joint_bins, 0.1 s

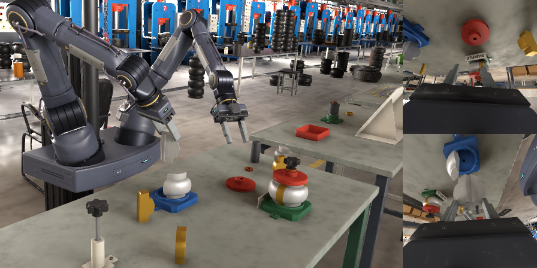R joints 32 10 37 110 9 53 102, 417 -136 215, 14 56 -82, -97 25 1, 58. L joints 11 22 23 114 -32 16 -3, 519 114 158, 53 -36 -77, 55 83 0, 50. Torso joints 518. Base. Camera 1064 -1055 554, -48 83 -29, 85 52 6

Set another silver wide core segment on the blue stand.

121 143 129 126 116 121 131 108 154 131 144 121 138 134 104 116 129 128 128 128
